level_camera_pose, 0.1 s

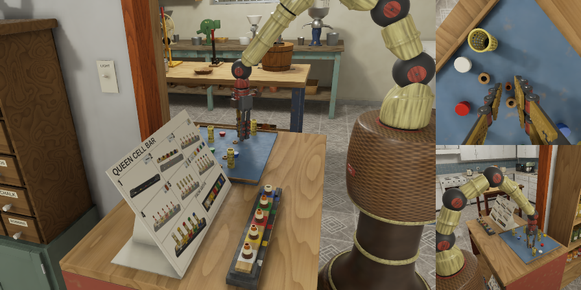R 83 554 1320, 0 100 0, 50 0 -87, 24. Base. Camera 595, -2 42 91, 100 4 0
R521639580500600500550500413024 B500500500

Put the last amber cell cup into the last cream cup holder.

R521640580500600500550500413008
